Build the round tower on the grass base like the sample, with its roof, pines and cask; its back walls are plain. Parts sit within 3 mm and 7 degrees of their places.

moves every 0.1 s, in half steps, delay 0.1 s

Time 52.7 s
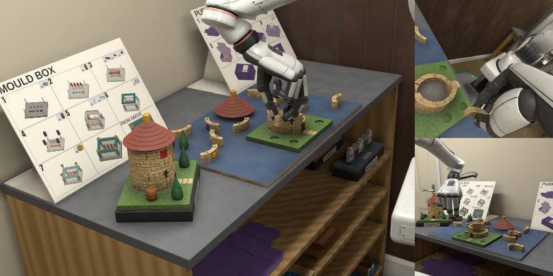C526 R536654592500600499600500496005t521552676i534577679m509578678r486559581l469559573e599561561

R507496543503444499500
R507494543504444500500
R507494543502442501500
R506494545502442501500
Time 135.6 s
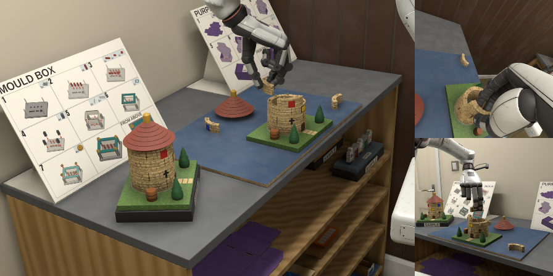C526 R529643618499600501598500518010t522551676i534583678m509583678r485561579l469559572e593565567

hold
hold
hold
R499512502498498495500
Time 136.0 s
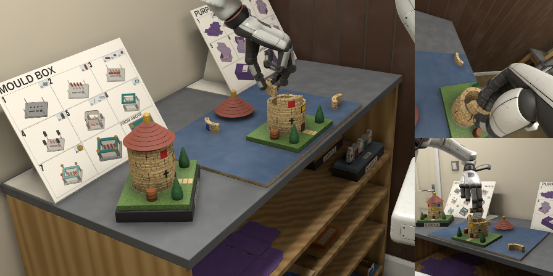C526 R531644618500600501599499513010t522551676i534583678m509583678r485561579l469559572e593565568

R499526502497496492500
R501532503
R506526500498500499500
R508516501
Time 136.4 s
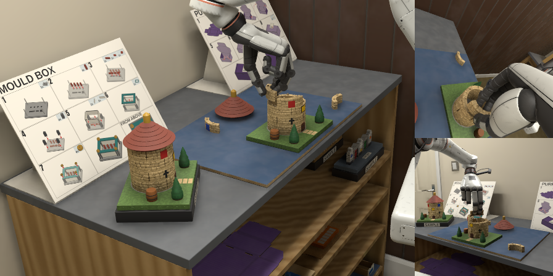C526 R531649618504600499599496514010t522551676i534583678m509583678r485561579l469559572e590567569

R504510500
R502506501
R502504501
R503502499
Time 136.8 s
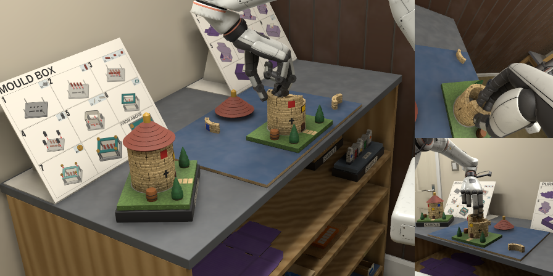C526 R532652618504600499599496514010t522551676i534583678m509583678r485561579l469559572e590568570

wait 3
Rt500511497
hold
hold
R502502501t500508498i499496499m500495498
Rt500503499i500499499m500498499
Rt500499500i500501500m500501500
Rt500499500i500502500
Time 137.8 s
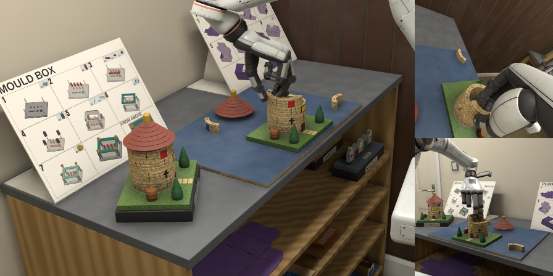C526 R532652618504600499599496514011t522551677i533583678m509583678r485561579l469559572e590568570

R503500499t500498500i500502500m500502500
R503492499t500498500i500503500m500503500
R503470499t500494500i500506500m500506500r500499502l500499502
R497452503500498500500t500492500i500507500m500507500l500500504
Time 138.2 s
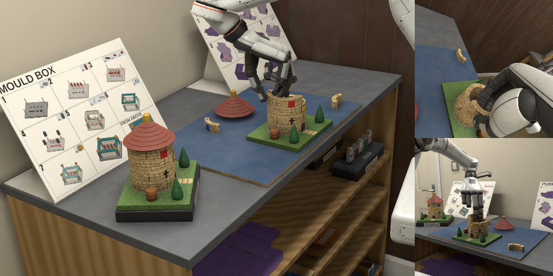C526 R532652618504600498599496514016t521549677i534585678m509585678r485561579l469559572e590568569

R466458511502490501500i500505500r500497508l501497507
R432478517501482503500r500498506l501499504
R411512522501476503500l501498507
R400540526501472503500r500500503l501499505
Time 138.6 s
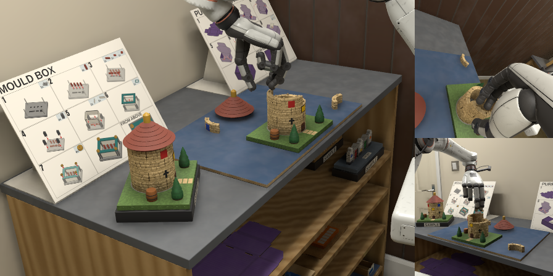C526 R524644620503600499598497521030t521541677i533592678m509592678r486558586l469557579e586570570

R398556526501472503500r500500503l501498504
R403558525502474505500r500500503l501500502
R414560523502476507500r500500503l501500502
R426562519502480507500r500500503l501500501
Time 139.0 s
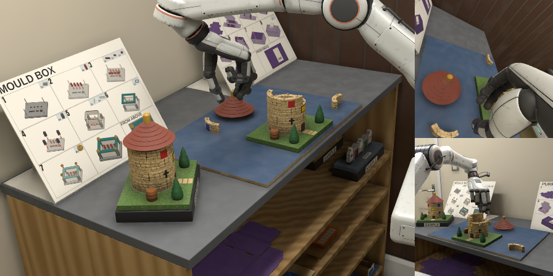C526 R503655626503600500592497539030t521541677i533592678m509592678r486558590l469556584e570586573

R450554513502486505500r500500503
R472544506500492504500
R490524505500496504500
hold
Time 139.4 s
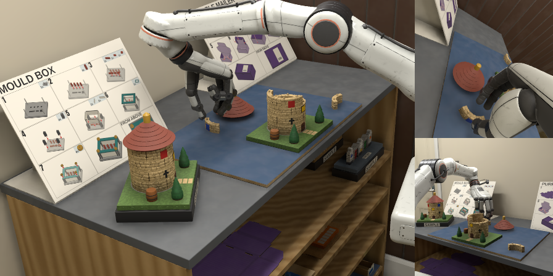C526 R491667629502600500587498549030t521541677i533592678m509592678r486558593l470556585e562598575

hold
hold
R502514501t500503500i500499500m500497500
R502526501t500505500i500497500m500495500
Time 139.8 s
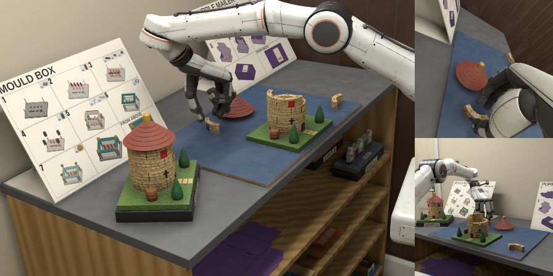C526 R491668629501600500587499550030t521541677i533592678m509592678r486558594l470556585e562597575

R502528501500502500500m500495500
R502520501t500504500i500497500m500495500
R503512499t500504500i500496500m500495500
R503504499t500504500m500495500
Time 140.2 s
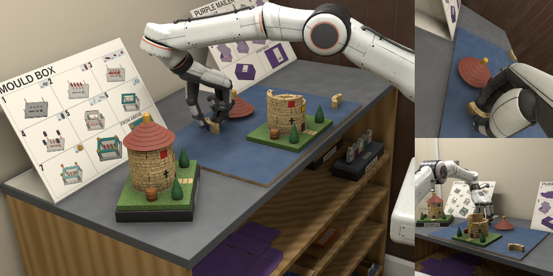C526 R491674629501600500587499549021t522546677i533589678m509586678r486558594l470556585e561599575

R502500501t500504500i500496500m500495500
Rt500504500i500496501m500494500
Rt500499500m500499500
Rt500503499i500500499m500498499
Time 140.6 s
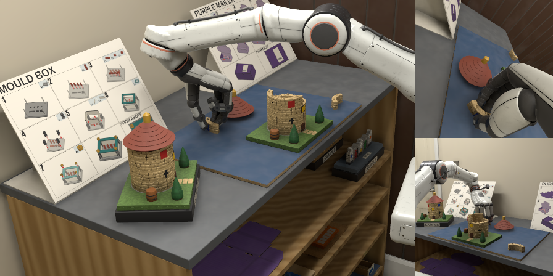C526 R491674629501600500587499549013t522549677i534585678m509581679r486558594l470556585e561599575

Rt500509497i499499498m500497497r500500497l500500497
Rt501514496i499497498m499494497r500500496l501500496
Rr500500496
R503494499i500495499r500500496l501501496
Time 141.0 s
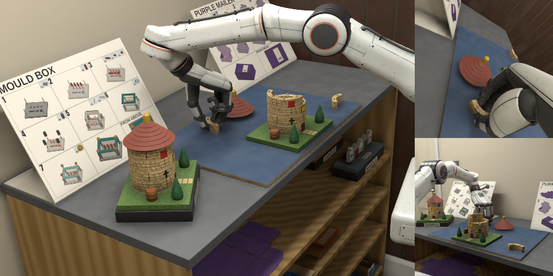C526 R491675629501600500587499549011t522550676i533585677m509581678r486557591l470556582e561599575

R503470499r500500496
R504442500502498501500r500501496l501501497
R511412498499488502500r500501496l500501497
R522396498500476500500
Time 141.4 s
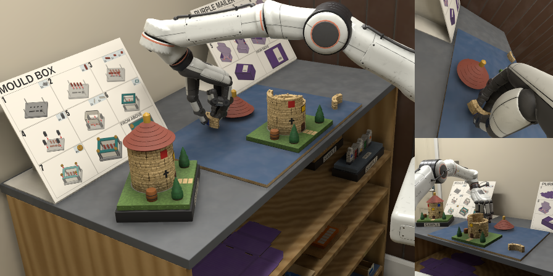C526 R491669629500600501587499549011t522551676i534584678m509581678r486558586l470557578e562597575

R533408498500464500500r500501496l500501497
R540438496500454500500
R543460495500450500500r500501497l500501497
R545470494502446501500r499502498l500501498
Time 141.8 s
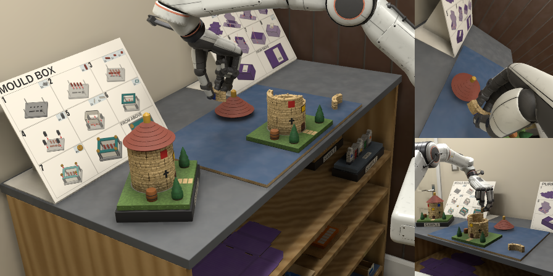C526 R497650629500600500571500570011t522551676i534584678m509581678r486559582l469558574e575579570

R545480494502446501500
R548484492500446500500
R549486495500444500500
R546486496502446501500
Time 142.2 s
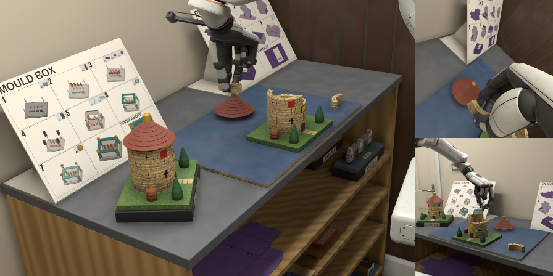C526 R506646627500600500537500593011t522551676i534584678m509581678r486560580l469559573e596563563

R547486494502446501500
R547486494500444500500
R547486494499446502500
R548486497501446503500
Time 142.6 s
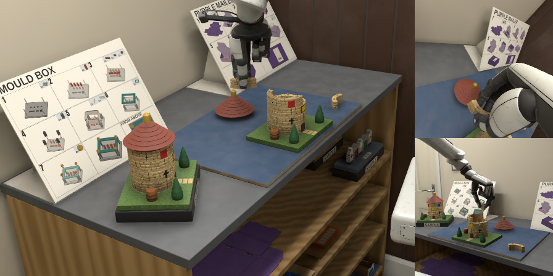C526 R516644626500600500495500600011t522551676i534584678m509581678r486560580l469559573e616555557

R546486496501448503500
R544486495500450500500
R539488498500454500500
R535490498499458502500
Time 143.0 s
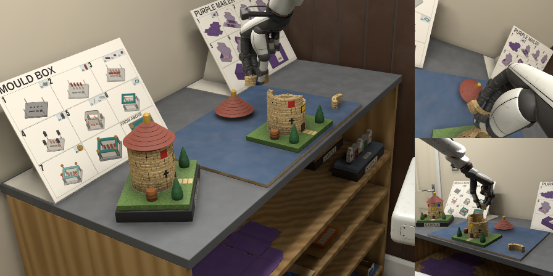C526 R526641625500600500456500590011t522551676i534584678m509581678r486560580l469559573e634553551

R530490499499464502500
R529490498500468500500
R527492497500470500500
R524494498498472499500
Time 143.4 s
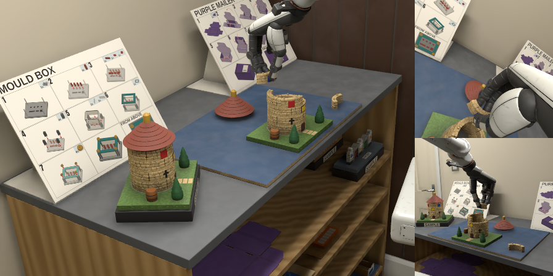C526 R532639624500600500432500573011t522551676i534584678m509581678r486560580l469559573e641553545

R524494498498472499500
R524492498500472500500
R524492498500472500500
R524494498500470500500
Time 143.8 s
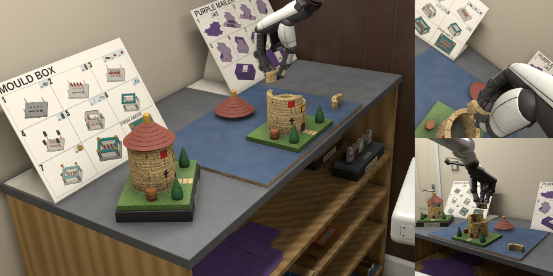C526 R537638624500600500418500557011t522551676i534584678m509581678r486560580l469559573e644553542

R527494497498470499500t500510497i499495498r500501499
R527494497498470499500
R529496498500466500500
R529496498500464500500
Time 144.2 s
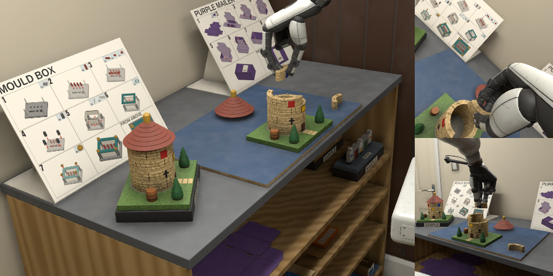C526 R543637623500600500407500537011t521551676i533584677m509581678r486561580l469559573e644554540

R531498497498462499500
R533502498499460497500
R533510498499460497500
R533522498499460497500
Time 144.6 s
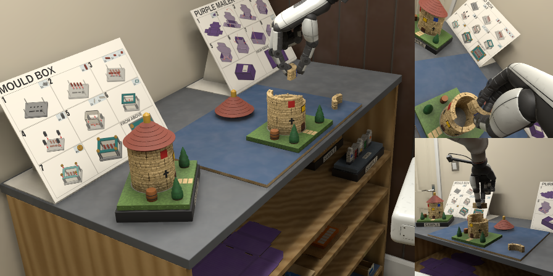C526 R549636622499600500400499510011t521551676i533584677m509581678r486561580l469559572e641553541

R524534498499470497500
R513542499497484497500
R507532498
R504514500
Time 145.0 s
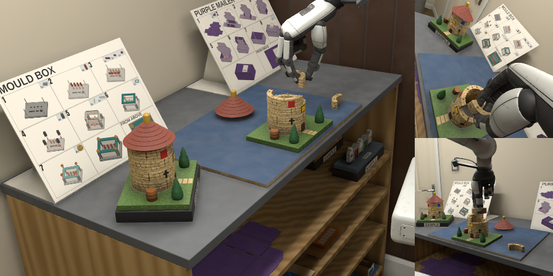C526 R554643622500600500401500488011t521551676i533584677m509581678r486561580l469559572e638553545

hold
hold
R501500498502490501500
R503502497505482504500
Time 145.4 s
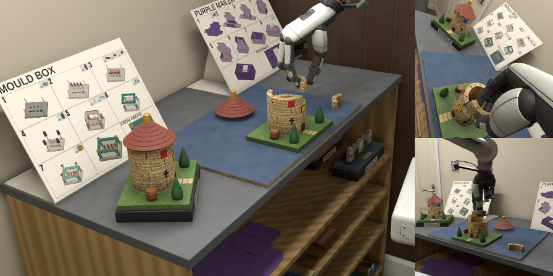C526 R554645622501600499401501486011t521551676i533584677m509581678r486561580l469559572e637553546

R503514497503488503500
R499524497
R496528499
R494526498
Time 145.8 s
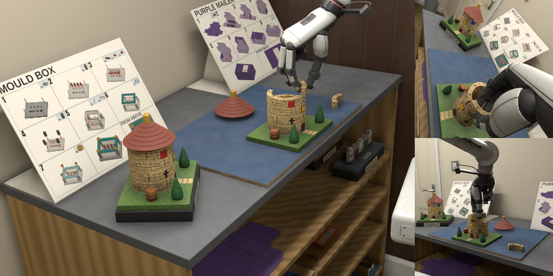C526 R554648621499600501402499479011t521551676i533584677m509581678r486561580l469559572e636553548

R496520499
R500512500
R502506501
R500504500
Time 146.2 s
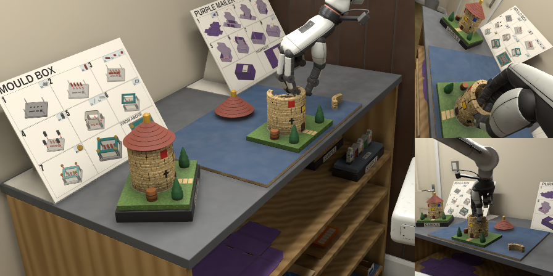C526 R554652621499600501402499479011t521551676i533584677m509581678r486561580l469559572e635553549

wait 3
Rt500505499i500498500m500497499
R503502499t501500500i500499500m500499500
Rt500499500i500501500m500501500
Rt500499500i500502500m500502500
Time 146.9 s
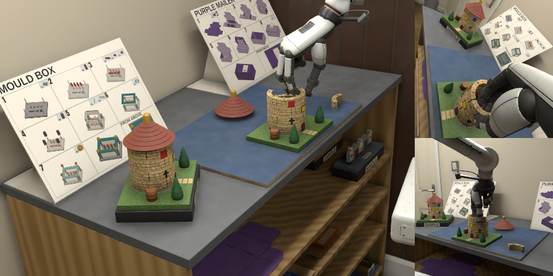C526 R553653621499600501402499479012t521550677i533584678m509581678r486561580l469559572e635553549

R500500500t500498500i500503500m500503500
R500494500t500497500i500503500m500503500
R500474500t500493500i500507500m500509500r500499502l501498503
R505456504r500497509l501496505
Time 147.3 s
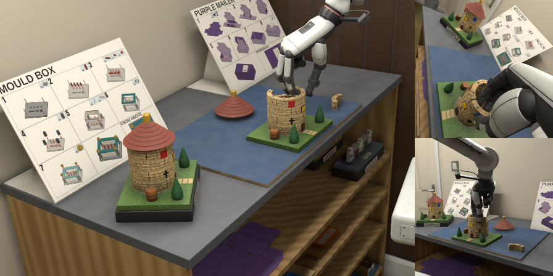C526 R553652621499600501402499479017t521547677i533587677m509584678r486561580l469559572e635553549

R520452527500512500500i500503501r500499507l501498507
R538462551498524499500t500498500r500499504l500499504
R550490570498532499500r500500503l501500502
R559520580499536497500l501500502
